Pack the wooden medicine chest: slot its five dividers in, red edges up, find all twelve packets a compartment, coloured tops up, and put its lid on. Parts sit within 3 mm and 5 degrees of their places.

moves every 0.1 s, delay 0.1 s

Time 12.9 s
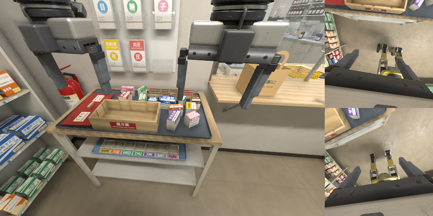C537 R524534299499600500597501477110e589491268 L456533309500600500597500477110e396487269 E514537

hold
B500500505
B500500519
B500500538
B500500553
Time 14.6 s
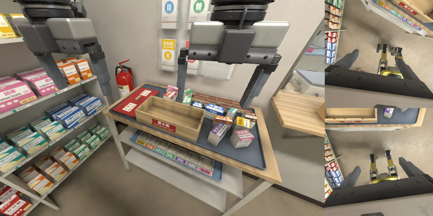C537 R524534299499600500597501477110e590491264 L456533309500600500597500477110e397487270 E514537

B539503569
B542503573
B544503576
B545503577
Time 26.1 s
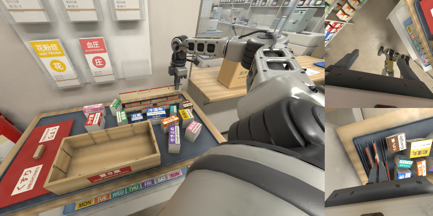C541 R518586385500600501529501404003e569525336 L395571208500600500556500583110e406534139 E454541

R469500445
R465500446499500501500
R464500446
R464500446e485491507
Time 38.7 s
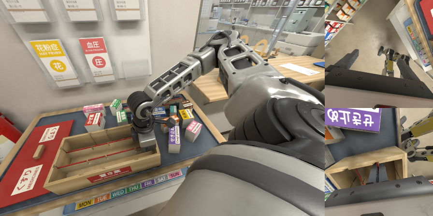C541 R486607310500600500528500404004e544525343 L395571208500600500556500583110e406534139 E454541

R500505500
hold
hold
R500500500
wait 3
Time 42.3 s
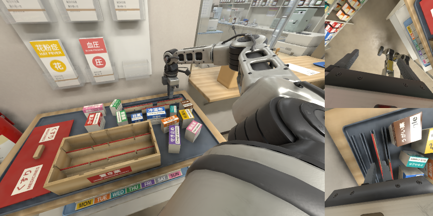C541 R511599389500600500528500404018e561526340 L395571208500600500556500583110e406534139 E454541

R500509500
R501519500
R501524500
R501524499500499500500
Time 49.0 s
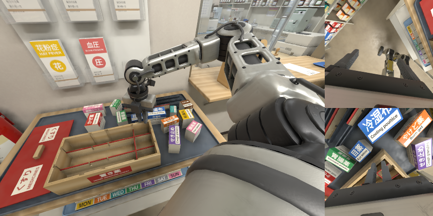C541 R480593337500600500595500469016e549519342 L395571208500600500556500583110e406534139 E454541

R511500539500535500500
R512501539501535500500
R512500542501535500500
R513500546500535500500
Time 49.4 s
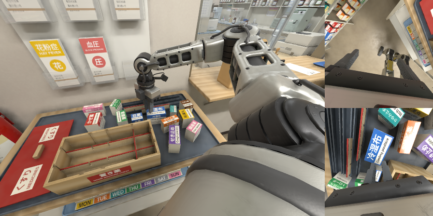C541 R485593354500600500566500425018e554521341 L395570208500600500556500583110e406534139 E454541

R513503545500531500500e497500501
R511508538501523500500
R507510525501513500500
R503511511
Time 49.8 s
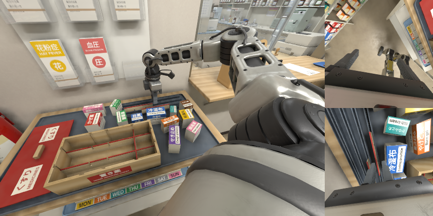C541 R490596372500600500530500405018e553522342 L395571208500600500556500583110e406534139 E454541

R500509503
R500505500
R500503500500500500500
R500501500
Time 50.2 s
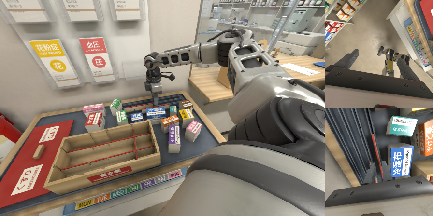C541 R490599374500600500529500404018e552524342 L395571208500600500556500583110e406534139 E454541

hold
hold
R501509500
R502518500
R501524500
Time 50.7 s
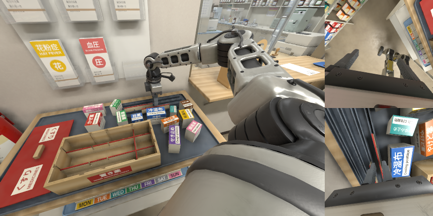C541 R491600374500600500529500404018e552524342 L395571208500600500556500583110e406534139 E454541

R500524500
R500517500
R500508500501500500482
hold
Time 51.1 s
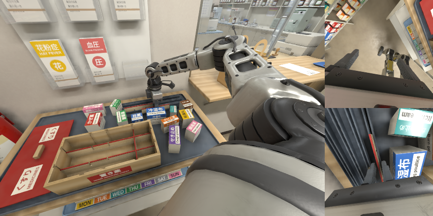C541 R491609374500600500529500404018e550528343 L395571208500600500556500583110e406534139 E454541

hold
hold
R500499500
R500490500
R500478499
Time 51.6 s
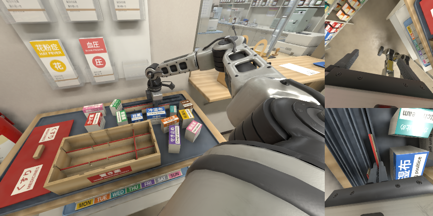C541 R491609374500600501529501404003e551527343 L395571208500600500556500583110e406534139 E454541

R499462497
R496451494500499500500
R488451482499491500500e502481497
R480460469498481500500
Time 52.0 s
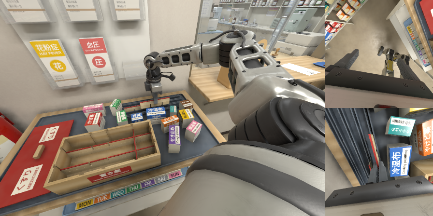C541 R490595372500600501529501404003e554523342 L395571208500600500556500583110e406534139 E454541

R473476458498473500500
R469490452498468500500
R469498452498465501500
R471500454498465501500e477495502
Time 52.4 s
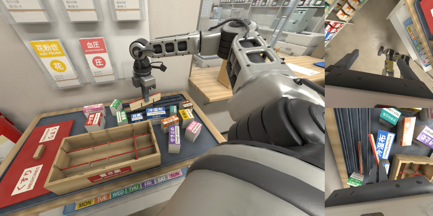C541 R479583356500600499562499422003e549518342 L395571208500600500556500583110e406534139 E454541

R473500456498465501500e474493501
R473500456498465501500e472494500
R472500455498465501500e468496499
R471500455498465501500e465498498
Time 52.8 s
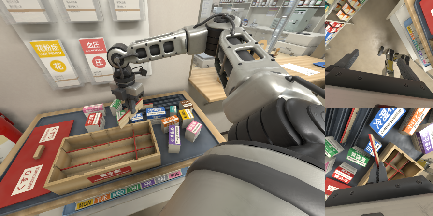C541 R467583336500600496593499464003e538516342 L395571208500600500556500583110e406534139 E454541

R469500451498466501500e458498495
R468501450498469501500e456498492
R472502457499477501500
R479505468499485501500
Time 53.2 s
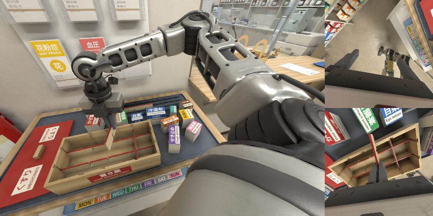C541 R454583315502600494599499514003e521514340 L395571208500600500556500583110e406534139 E454541

R489508482499492501500
R496509494
R500507500
hold
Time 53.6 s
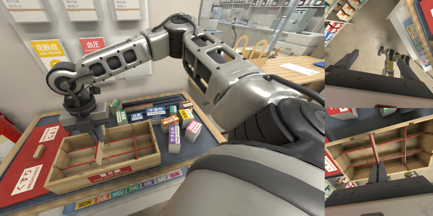C541 R448586306502600494596500529003e512516338 L395571208500600500556500583110e406534139 E454541

R500501500
hold
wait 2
R500506500500500499500
R500511500
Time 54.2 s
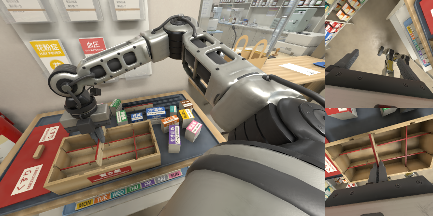C541 R448587306501600494596501529003e512516338 L395571208500600500556500583110e406534139 E454541

R500510502
R500506503501500500500
R500508501503500501500
R501514500506500502500
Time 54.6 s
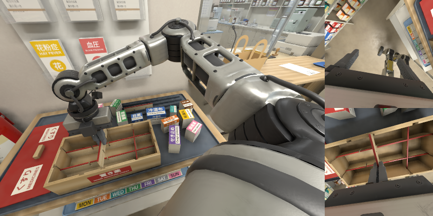C541 R448591306502600495596500529003e511518338 L395571208500600500556500583110e406534139 E454541

R501521499
R501524499502500500500
R500523499501500500500
R500519500e495506499
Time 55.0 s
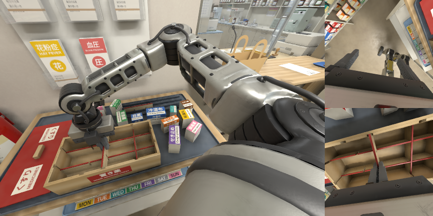C541 R449600306501600500596499529003e508522337 L395571208500600500556500583110e406534139 E454541

R500517500
R500515500
R500512500
R500508500
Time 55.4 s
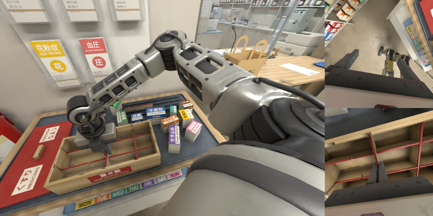C541 R449607306501600500596499529003e507524337 L395571208500600500556500583110e406535139 E454541

hold
hold
hold
hold
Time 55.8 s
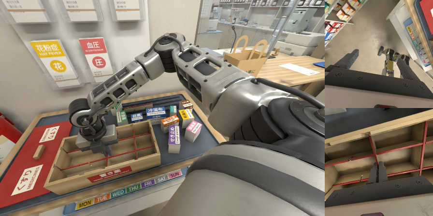C541 R449609306501600500596499529003e507525337 L395571208500600500556500583110e406535139 E454541

hold
hold
hold
hold
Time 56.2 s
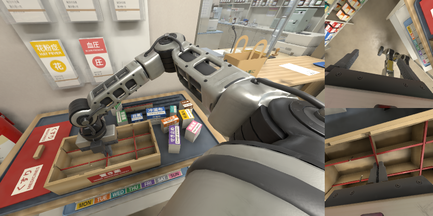C541 R449609306501600500596499529003e507525337 L395571208500600500556500583110e406535139 E454541

R500500500
hold
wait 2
R500500500500500500512
hold
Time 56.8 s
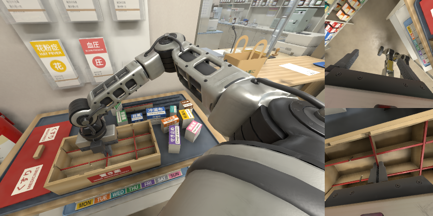C541 R449609306501600500596499529008e507525337 L395571208500600500556500583110e406535139 E454541

hold
hold
R500498500
R500489500
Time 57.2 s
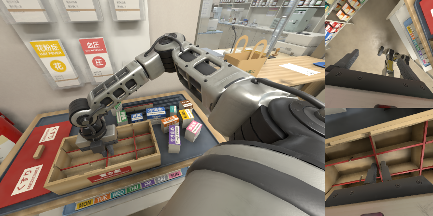C541 R449608306501600500596499529015e507525337 L395571208500600500556500583110e406534139 E454541

R501478503500501500500
R504467513500506500500
R507464526500514500500
R511476542500524500500
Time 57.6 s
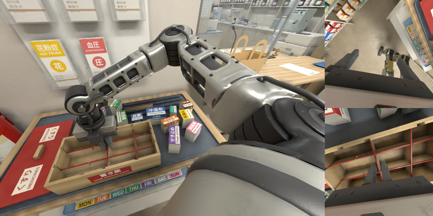C541 R450596312500600501598499519015e513519339 L395571208500600500556500583110e406535139 E454541

R513491552500532500500
R514499553500535500500
R513500548500536500503e521499504
R512500545501537500500
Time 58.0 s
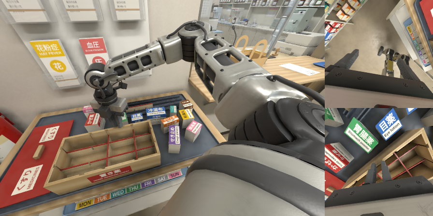C541 R455593331500600500597499475017e523519341 L395571208500600500556500583110e406535139 E454541

R512500545501536500500
R512500546500536500500
R513500547500536500500
R514500551501536500500
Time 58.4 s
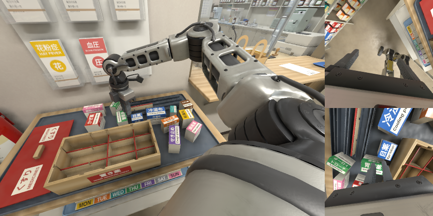C541 R460593351500600499569499428018e529520343 L395571208500600500556500583110e406534139 E454541

R514502552501533500500
R512506546501525500500
R508509534501517500500
R504511518
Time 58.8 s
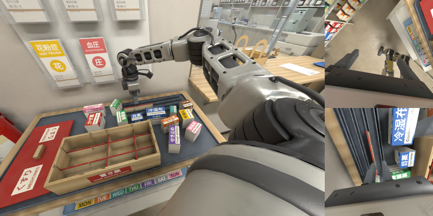C541 R466596373501600500530500405018e530524343 L395571208500600500556500583110e406534139 E454541

R501510506500502500500
R500507501
R499504500
hold
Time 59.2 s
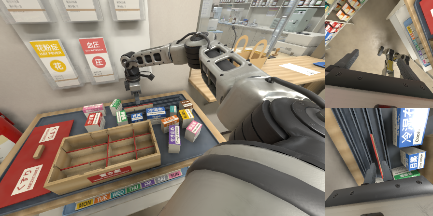C541 R467599375500600500528500404018e529525343 L395571208500600500556500583110e406534139 E454541

hold
R500501500
R501509501501499501500e500499500
R501518502e499504500
R500523502500499500500
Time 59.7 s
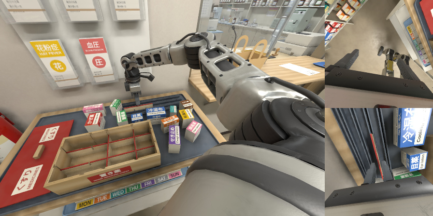C541 R467601375500600500528500404018e528526343 L395571208500600500556500583110e406534139 E454541

R500524501
R500517500
R500508500500500500482
hold
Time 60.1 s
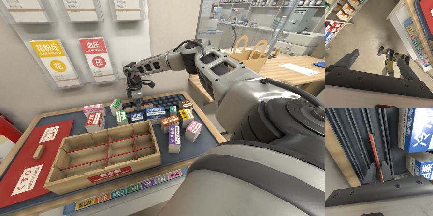C541 R467610375500600500529500404018e527530343 L395571208500600500556500583110e406535139 E454541

hold
hold
R500498500
R500490500
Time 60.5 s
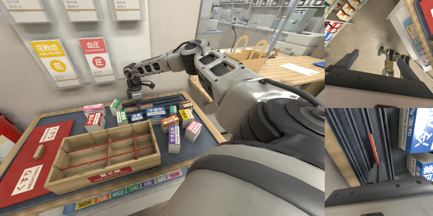C541 R467610375500600500529500404003e526530343 L395571208500600500556500583110e406535139 E454541

R500478499
R499462497
R497451493500499500500
R492451481500491500500
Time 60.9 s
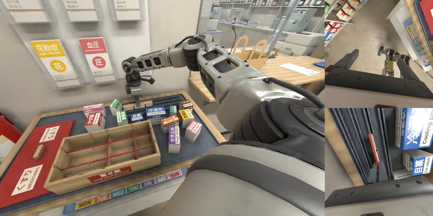C541 R466601375500600500529500404003e528526343 L395571208500600500556500583110e406535139 E454541

R485459466499481500500
R479475454498473500500e495483496
R476490447498468500500
R477498447498465501500
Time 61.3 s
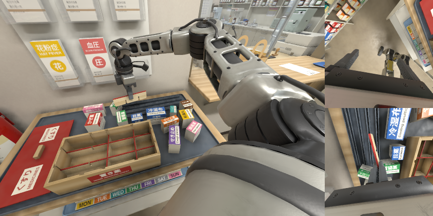C541 R461584362499600499552500415003e529517342 L395571208500600500556500583110e406534139 E454541

R478500450498465501500
R478501452498465501500
R478501452498465500500
R478500451498465500500
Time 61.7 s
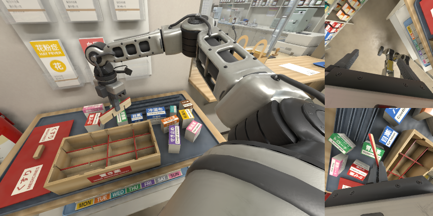C541 R450583337499600497591499459003e520516340 L395571208500600500556500583110e406534139 E454541

R478500450498465501500e472498491
R476500447498466501500
R476500446498469501500
R479503453499477500500
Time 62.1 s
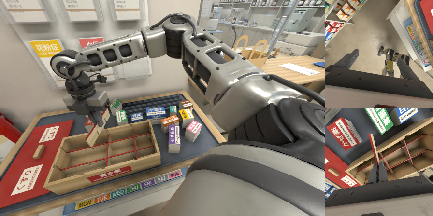C541 R440583314501600494600499509003e506516335 L395571208500600500556500583110e406534139 E454541

R484505465499485500500
R491507480499492501500
R497509493
R500508499
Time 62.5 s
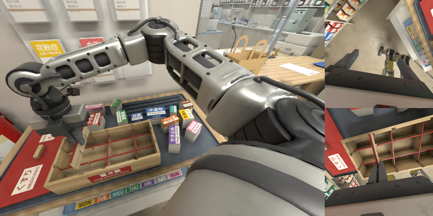C541 R434585302502600494596500529003e499518332 L395571208500600500556500583110e406534139 E454541

hold
R500501500
hold
hold
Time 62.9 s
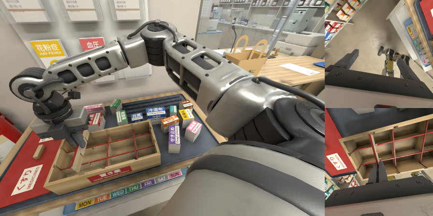C541 R434587301502600494596500529003e499519332 L395571208500600500556500583110e406534139 E454541

hold
R500505502
R500511503
R500510503
R500506503501500499500
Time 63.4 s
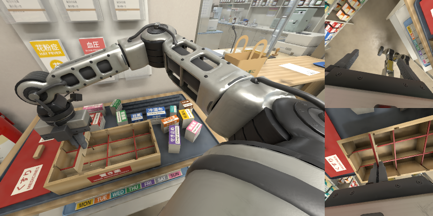C541 R434590302502600494596500529003e499520332 L395571208500600500556500583110e406534139 E454541

R500508502504500500500
R500515501506500501500
R501522500505500502500e496503498
R501525500
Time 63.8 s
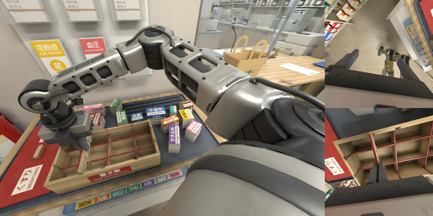C541 R434596302500600500596500529003e497521331 L395571208500600500556500583110e406534139 E454541

R501523500
R501520500
R501517500
R501516500
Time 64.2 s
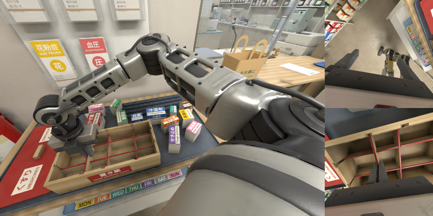C541 R434604302500600500596500529003e496525331 L395571208500600500556500583110e406534139 E454541

R500512500
R500508500
hold
R500501500
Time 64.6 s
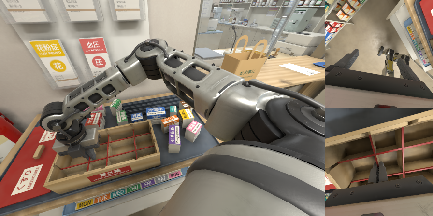C541 R434609302500600500596500529003e495528331 L395571208500600500556500583110e406534139 E454541

hold
hold
R500501500500500500512
hold
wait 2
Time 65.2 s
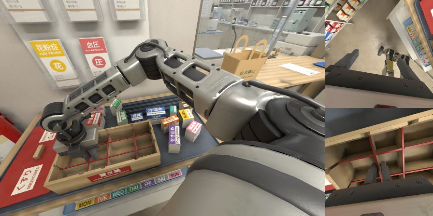C541 R434609302500600500596500529015e495528331 L395571208500600500556500583110e406534139 E454541

R500494500
R500484500
R503472502500502500500
R507460507501505500500
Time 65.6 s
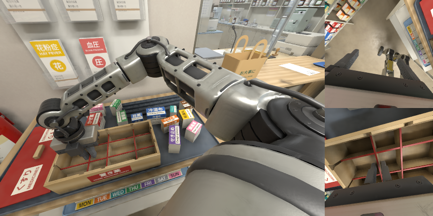C541 R434604302500600500596500529015e496526331 L395571208500600500556500583110e406534139 E454541

R517461516500512500514
R531475529500521500500e537482516
R539489537500529500515e546488518
R540497538500533500500e545494515
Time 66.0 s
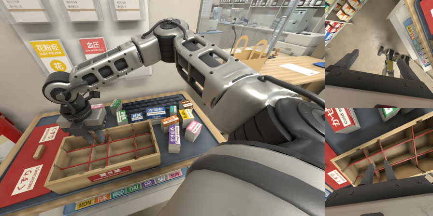C541 R444591311500600501600500505041e506518336 L395571208500600500556500583110e406535139 E454541

R538500535500535499511
R535500534500535499500
R534500533500535500510
R534500532500535500500
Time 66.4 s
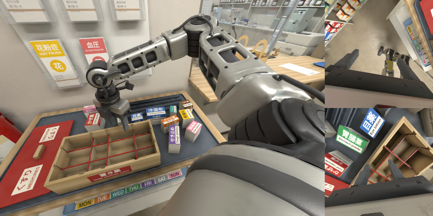C541 R460591327500600500589500455062e526516341 L395571208500600500556500583110e406535139 E454541

R535501532500535500508
R535501533500534500500e538501499
R537500536500534500500
R540499539500534499500
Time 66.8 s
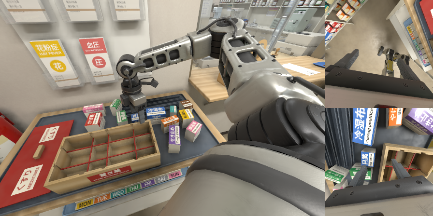C541 R475591341500600500555500416071e543518342 L395571208500600500556500583110e406535139 E454541

R539501537500529499500
R532504530501520500500
R521507520501511500500
R509509509
